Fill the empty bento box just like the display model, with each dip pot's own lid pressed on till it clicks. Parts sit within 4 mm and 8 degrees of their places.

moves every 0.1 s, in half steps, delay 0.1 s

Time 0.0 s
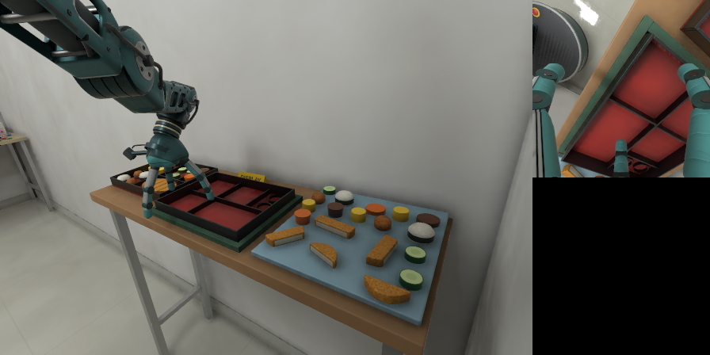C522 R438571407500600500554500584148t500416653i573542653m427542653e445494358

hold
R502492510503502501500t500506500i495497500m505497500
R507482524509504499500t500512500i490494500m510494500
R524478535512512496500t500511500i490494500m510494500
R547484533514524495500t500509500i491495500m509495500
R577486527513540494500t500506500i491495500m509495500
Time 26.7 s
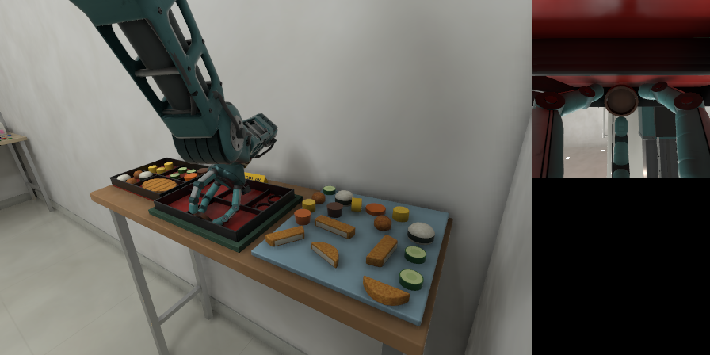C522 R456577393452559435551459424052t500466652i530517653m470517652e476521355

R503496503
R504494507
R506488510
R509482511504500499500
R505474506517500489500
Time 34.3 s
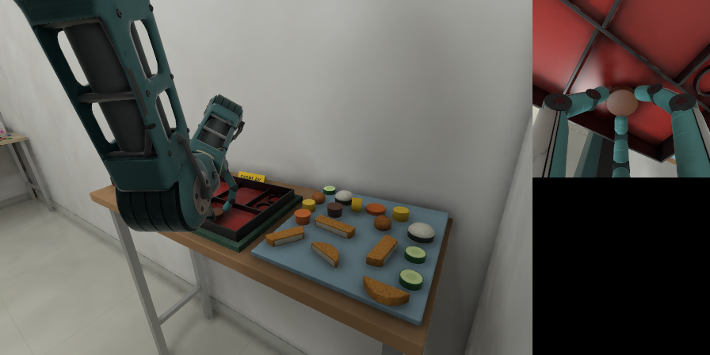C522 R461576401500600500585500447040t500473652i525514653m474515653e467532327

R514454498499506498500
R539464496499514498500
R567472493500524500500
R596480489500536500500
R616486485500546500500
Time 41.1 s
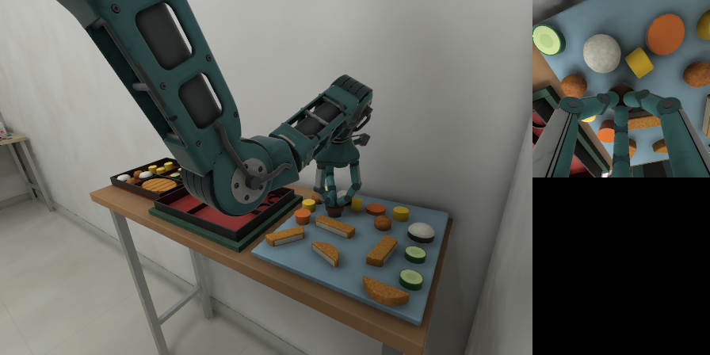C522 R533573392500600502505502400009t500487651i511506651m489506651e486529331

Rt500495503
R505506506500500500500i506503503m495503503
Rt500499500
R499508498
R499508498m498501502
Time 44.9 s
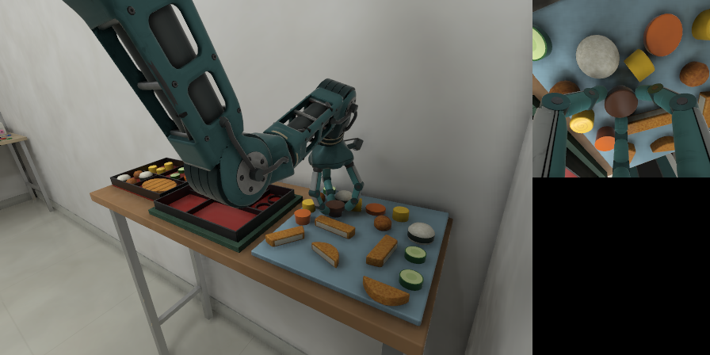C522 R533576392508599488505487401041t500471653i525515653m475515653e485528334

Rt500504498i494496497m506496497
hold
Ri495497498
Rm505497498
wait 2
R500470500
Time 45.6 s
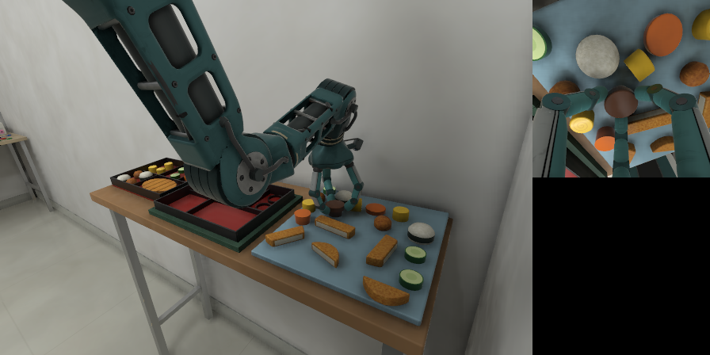C522 R533576392508599488505487401040t500472652i524514652m475514652e485528334

R498444501
R497440505
R489454509500496500500
R470466520500488500500
R449476536500480500500
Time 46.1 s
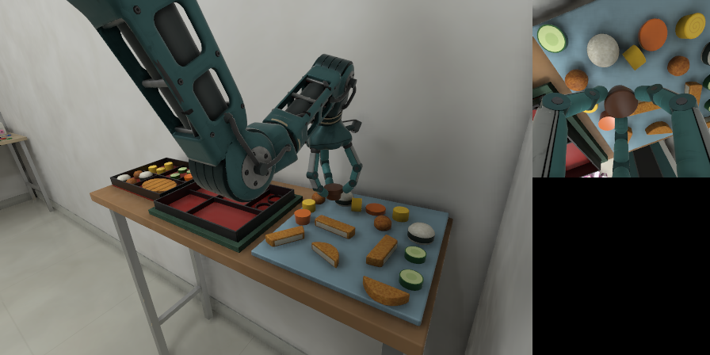C522 R531565394508599488507488401040t500472652i524514652m475514652e486527336

R426488552500474500500
R411494562500468500500
R404502566498466501500
R405508565498466501500
R419514556501470502500
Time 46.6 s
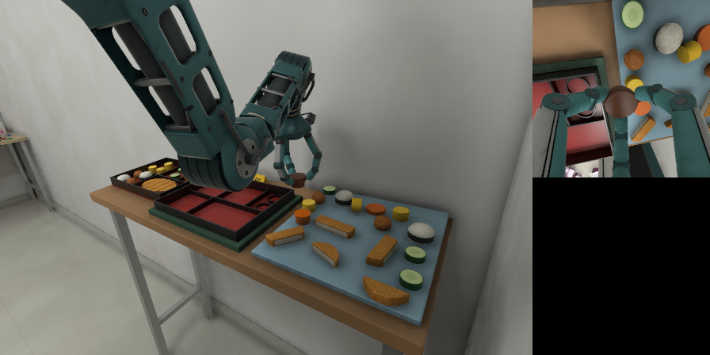C522 R511563408511599490532487406040t500472652i524514652m475514652e481527342

R435516544501476502500
R461522528501486502500
R479528515501492502500
R493534504
R497534500
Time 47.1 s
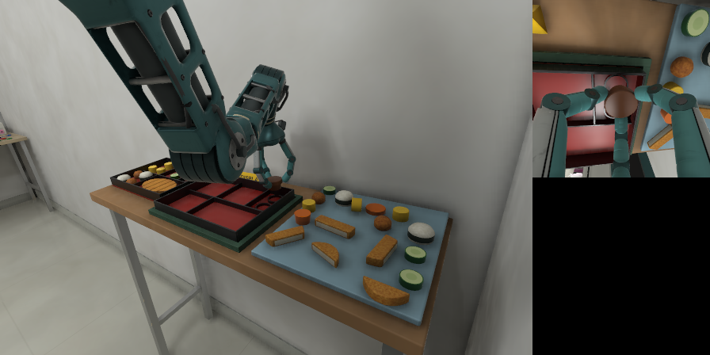C522 R498569417512599492547487412040t500472652i524514652m475514652e477526346

R502528499
R500520500
R500510500
hold
hold
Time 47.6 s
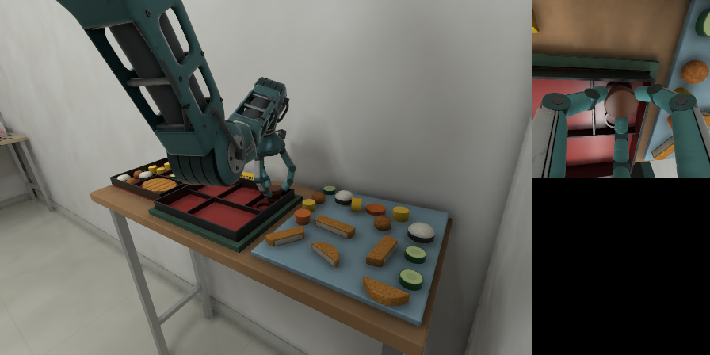C522 R498574417512599492547487412040t500472652i524514652m475514652e477526345

hold
R501502502
R501506502
R501510502
R500512500
R500510500
R500508500
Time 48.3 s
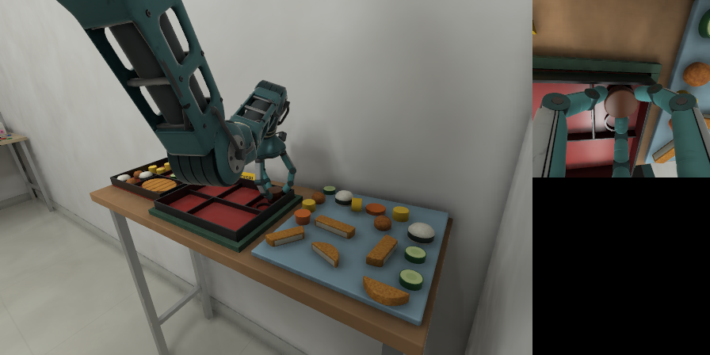C522 R499576417512599492547487412040t500472652i524514652m475514652e477526345

hold
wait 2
Rt500502499i498499499m502498499
Rt500501500i499500500m501500500
Rt500499500i501501500m499500500
Rt500498500i502501500m499501500
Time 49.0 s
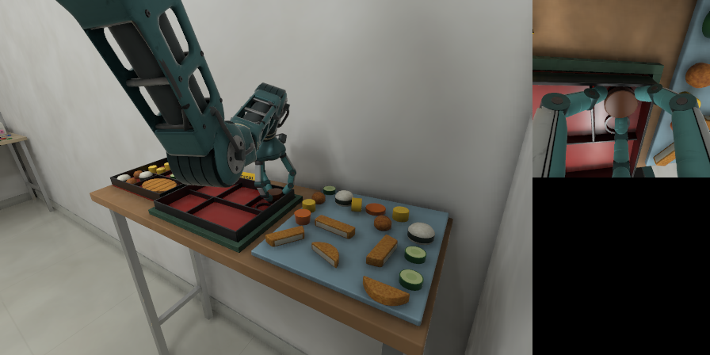C522 R498577417512599492547487412041t500471652i525514652m475515653e477526345

hold
hold
R500486500
R500458500
R500442500500498497500i501501500m499500500
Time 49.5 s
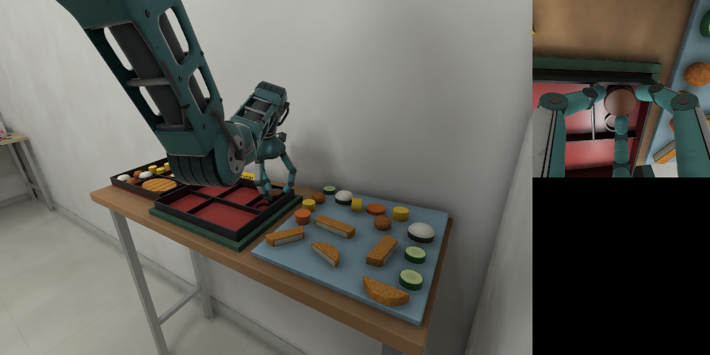C522 R498573417512599492547488412044t500469652i526515652m474515653e477526345

R502446499500494494500
R506462498503482485500
R512474495507466468500
R519482492507446449500
R525488486505428435500
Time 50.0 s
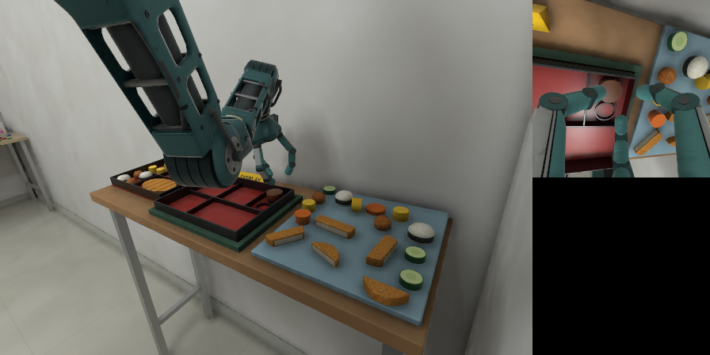C522 R502564416534594502562479425045t500469652i527515652m473516653e474528342

R531492484502418428500
R533494483499414428500
R535496486494412429500
R535498486489412428500
R538500486483412431500
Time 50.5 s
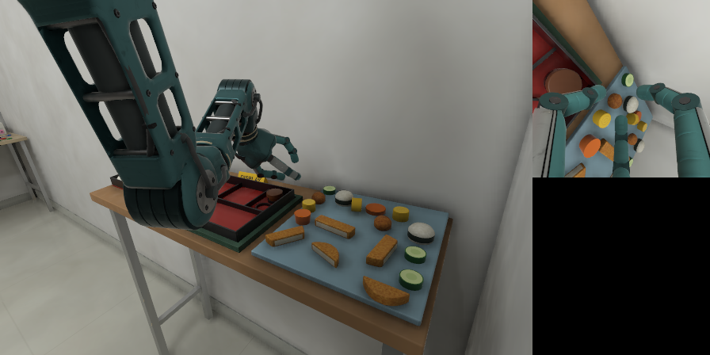C522 R510561414567563538574437475045t500469652i527516652m473516653e469532328

R536502487479410432500
R539502488474410435500
R539502488470410437500
R539502488465410438500
R538504489459410440500
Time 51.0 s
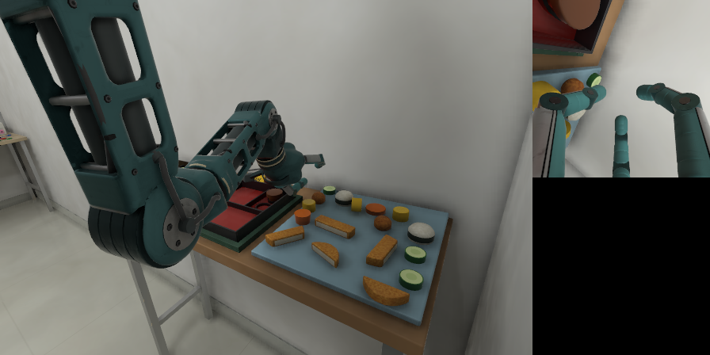C522 R520561411549540577521408534045t500469652i527516652m473516653e466534315

R538502492455412444500
R539504493452412446500
R539506493447412448500
R539506493443414451500
R537508495440416454500
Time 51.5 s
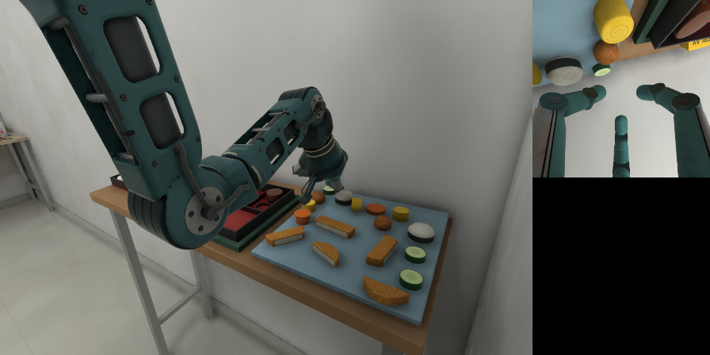C522 R529563409507560579442438553045t500469652i527516652m473516653e472533322

R536508496437416457500
R536512496431416459500
R534512497428418462500
R530514498433426468500
R524516498441440474500
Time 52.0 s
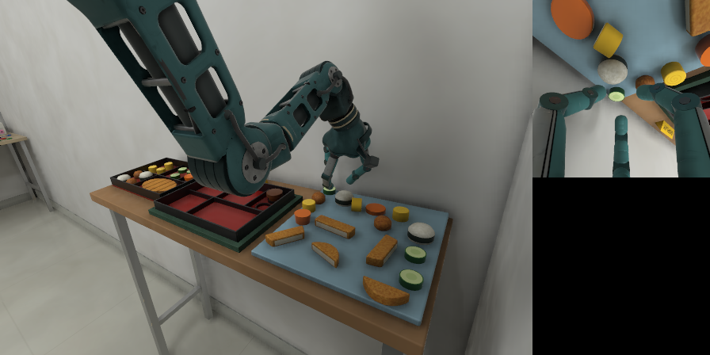C522 R538566406493595530401489513045t500469652i527516652m473516653e485527339

R519518497456456482500
R510518499472474489500
R504514499488488495500
R502508499
hold
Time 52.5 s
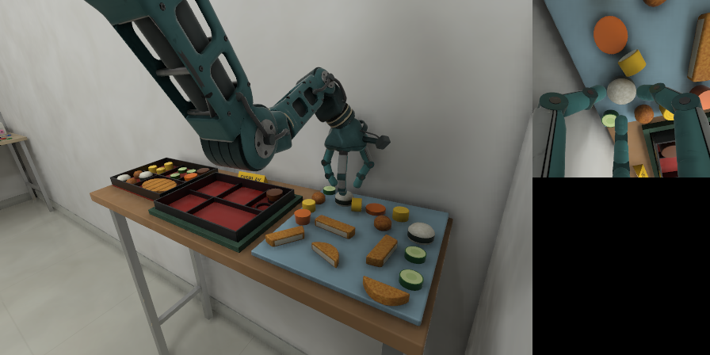C522 R542570405500600500401500486045t500469652i527516652m473516653e488522348

hold
hold
R500518500t500497500i502501500m498501500
R500536500
R499536498
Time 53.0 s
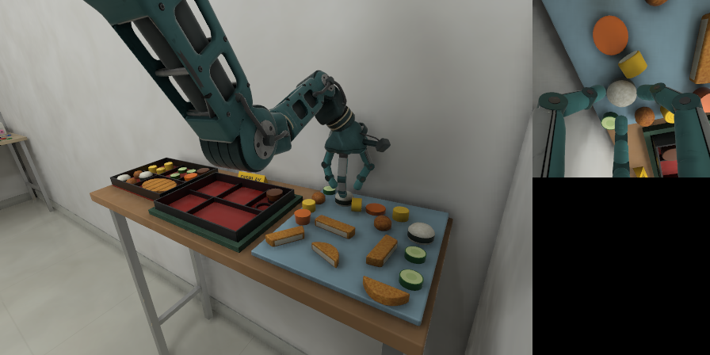C522 R542573405500600500401500486048t500468652i528516652m472516653e488522348

R500524500
R500512500
hold
hold
Rt500502500i498499500m503498500
Rt500505500i496498500m505497500
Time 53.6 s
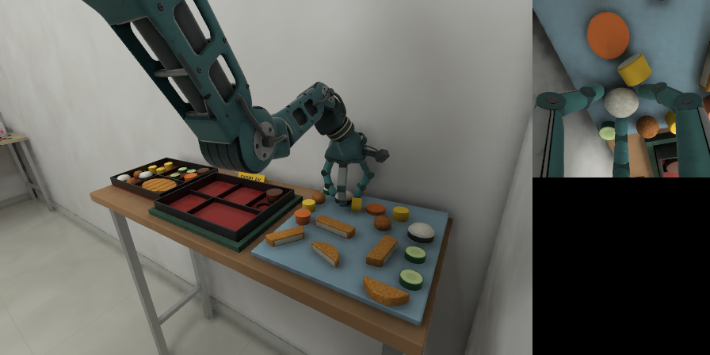C522 R542577405500600501401500486049t500467652i528516652m472516653e488523347

hold
Rt500505500i496498500m504497500
Rt500501500i499499500m502499499
Rt500504498i495497498m506496497
hold
Ri495497498
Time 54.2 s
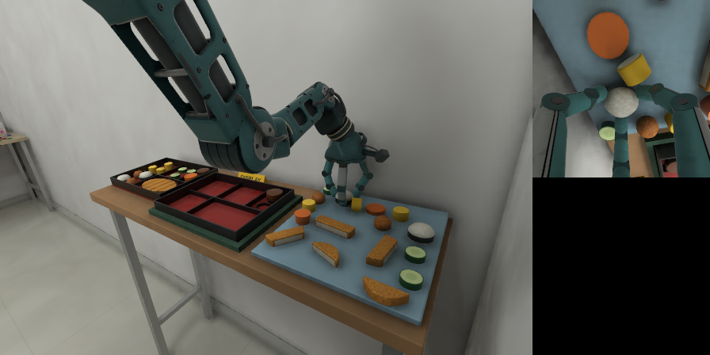C522 R542577405500600501401500486041t500471652i525515652m476514652e488523347

Rt500503499
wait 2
R500470500
R498444501
R494440502500498500500
R486454502498496501500
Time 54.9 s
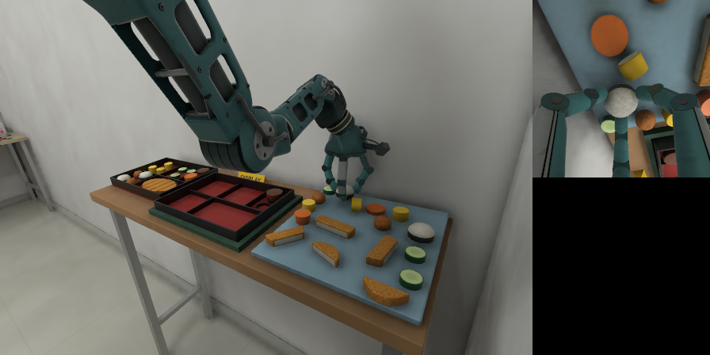C522 R542572405500600501401500486040t500471652i525515652m476514652e488522348

R461462504501488504500
R436468508501480507500
R406476509502470512500
R384482515502464514500
R374486515503460516500
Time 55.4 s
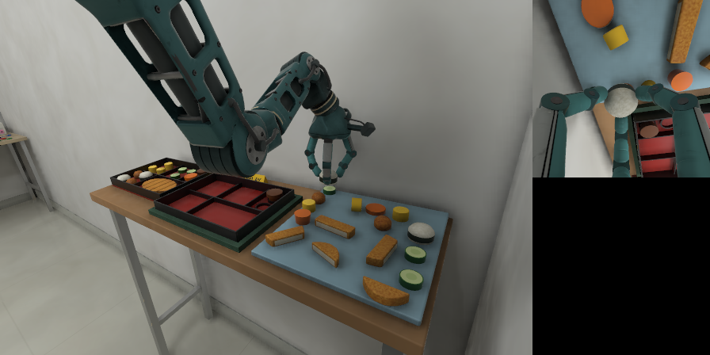C522 R526562407494600501405495469040t500472652i525514652m476514652e481525345

R374490515503460516500
R374494515503460516500
R375496517503460516500
R375496517503460516500
R374500515503460516500i495497498m504498499
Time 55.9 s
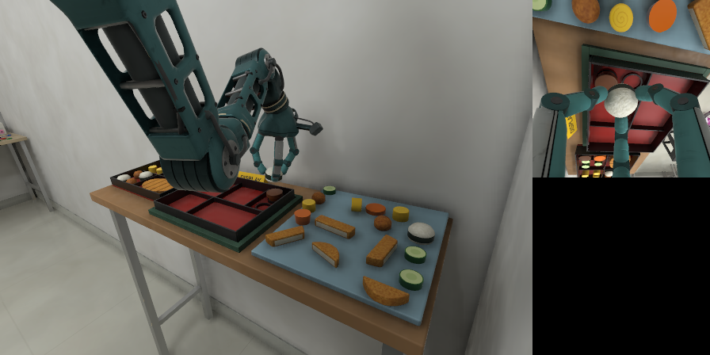C522 R496560411483598500421486440040t500472652i525514652m476514652e474527343

R372502517503460516500
R372504517503462516500
R375506517501462517500
R375508517503460516500
R375510517503460516500i496497499
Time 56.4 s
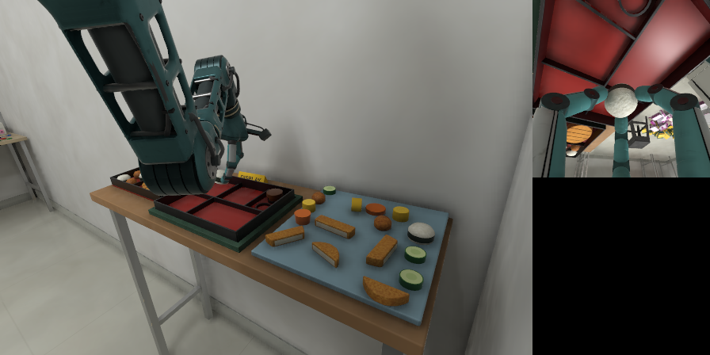C522 R463560414471595493449479417040t500472652i525514652m476514652e466528343

R377514516503462516500i496497499
R394518514504468515500
R417520513505474512500
R450524509501484507500
R475530505501492504500
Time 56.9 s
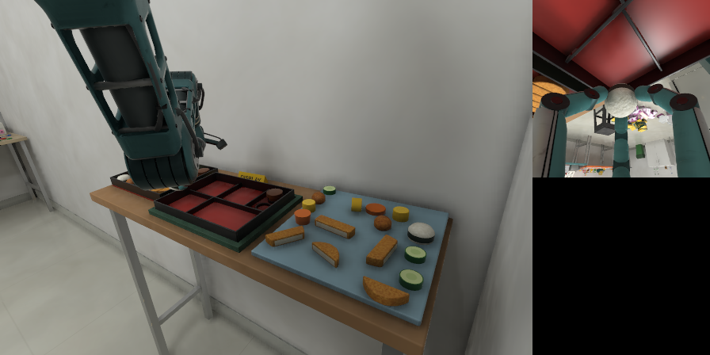C522 R432565418463592485482477404040t500472652i525514652m476514652e459526348

R491542502
R499550498
R502544499
R502530499
R500516500i496497498
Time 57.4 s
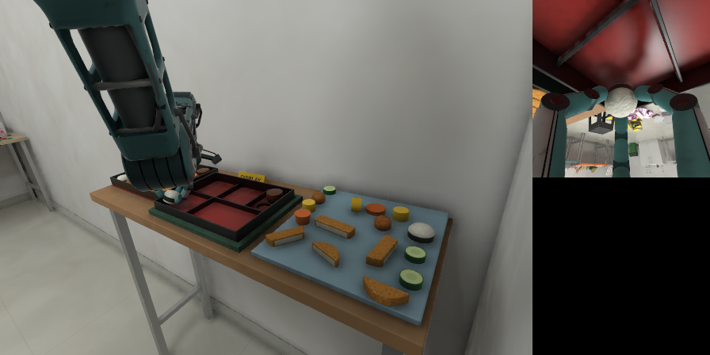C522 R430575418462591484484477404040t500472652i525514652m476514652e459527346

Ri496497498
hold
Ri496497499
Ri497498499m503498499
Rt500501500i499499500m501499500
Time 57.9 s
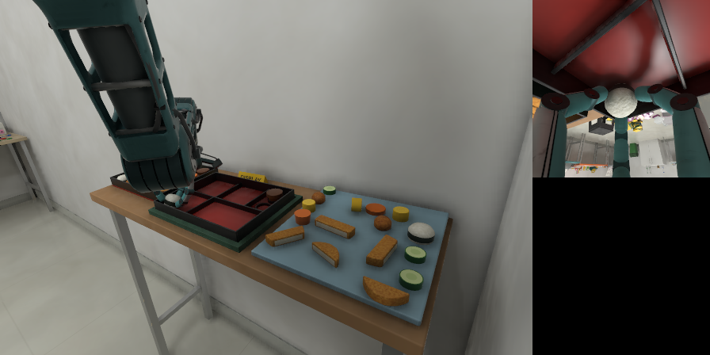C522 R430577418462591484484477404039t500472652i524514652m476514652e459527346

Rt500499500i501500500m499500500
Rt500498500i501501500m499501500
Rt500498500i502501500m498501500
Rt500497500i502501500m498501500
Rt500498500
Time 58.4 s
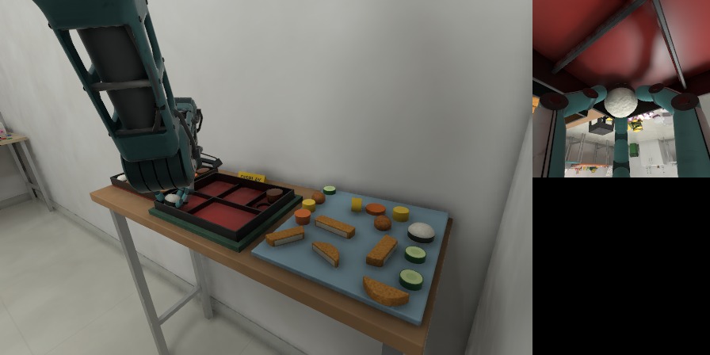C522 R430577418462591484484477404043t500470652i526515652m474515652e459527346

Rt500498500i502501500m497502500
hold
R496498498t500499500i502501500
R492494496
R488496495
R486498493t500499501
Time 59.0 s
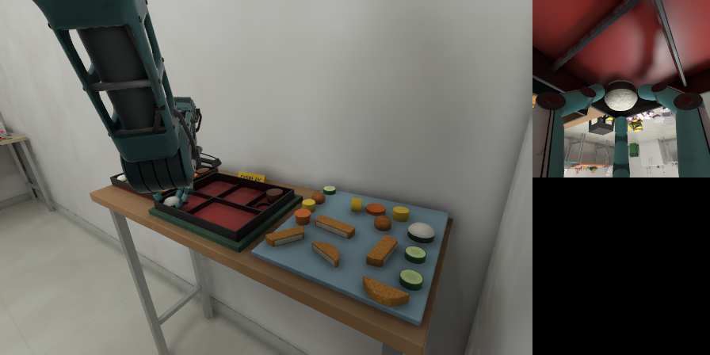C522 R429576418462591484484477404050t500467652i529517652m471517652e459527345

R489498493
R495492497
R499470498
R501448502
R506444500500502500500
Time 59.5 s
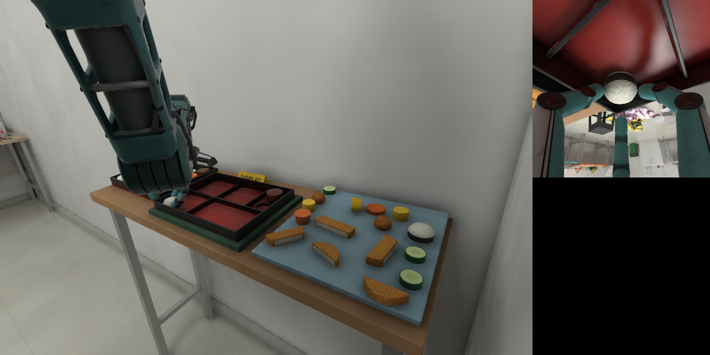C522 R427574417462591484484477404051t500466653i529517652m471517652e458527345

R513454497499506498500
R535466491496514495500
R563472488495524494500
R592480482495536491500
R610486478495546488500
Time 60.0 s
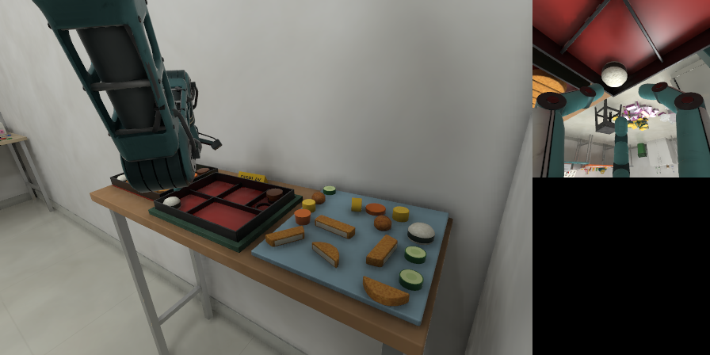C522 R434562416463592487474476407051t500466653i529517652m471517652e460527345

R617492474494548487500
R618496476492548488500
R620498477491550487500
R620500477493550485500
R620502477493550485500
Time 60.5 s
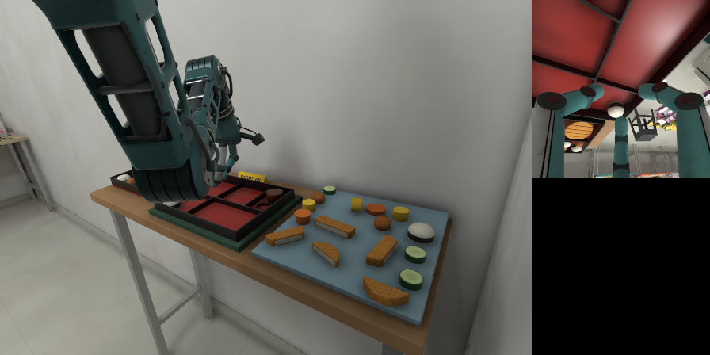C522 R464560410469595496435476427051t500466653i529517652m471517652e466529340

R618504476493548485500
R620504477493548485500
R620506477494548487500
R620508477494550487500
R618510478493548485500
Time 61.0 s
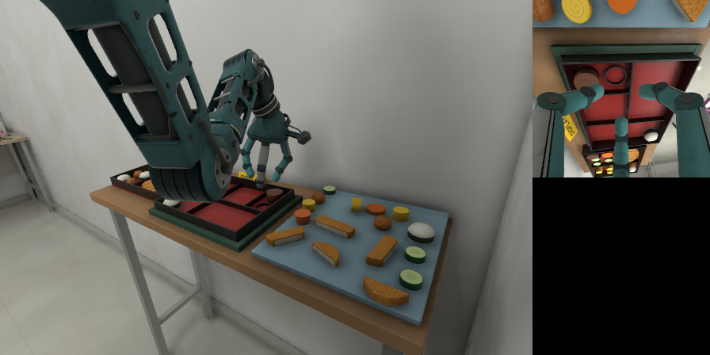C522 R495561404480598502409482464051t500466653i529517652m471517652e473529339

R618512478493548485500
R618514478493548485500
R617516477494548487500
R614518479494548487500
R599522481494542487500
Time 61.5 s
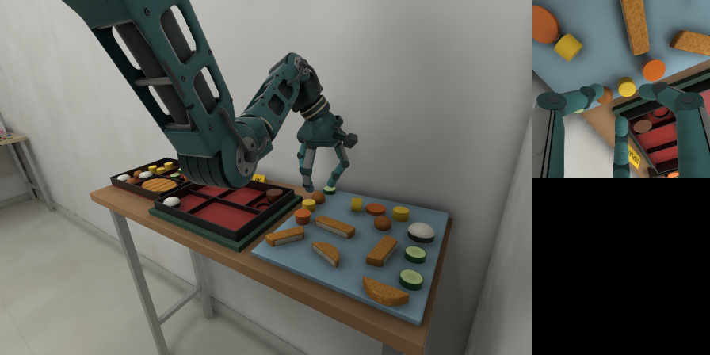C522 R526564398492600502401492507051t500466653i529517652m471517652e482526343

R578524486495532488500
R548526491498520491500
R525528495499510496500
R507532499
R501530502
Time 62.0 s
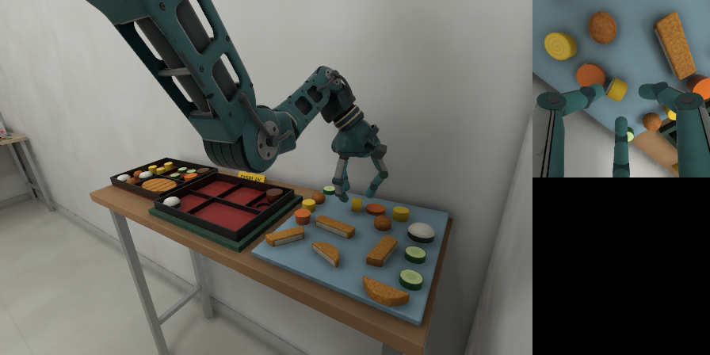C522 R544571395500600500405500532051t500466653i529517652m471517652e489522347

R498520501
hold
hold
hold
R496500501t500501500
R491498502t500505499i496498499m505497499
